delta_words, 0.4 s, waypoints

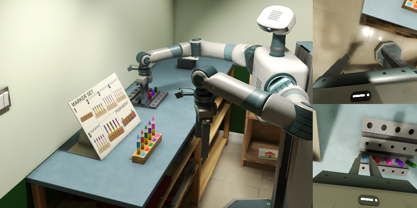R -72 1002 2160, 0 100 0, 36 0 93, 29. L 159 754 1255, 0 100 0, -4 0 100, 128. Base. Camera 1836, 0 43 90, 100 0 0

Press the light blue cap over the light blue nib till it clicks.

R right 0 tipaway 0 close 29 L right 0
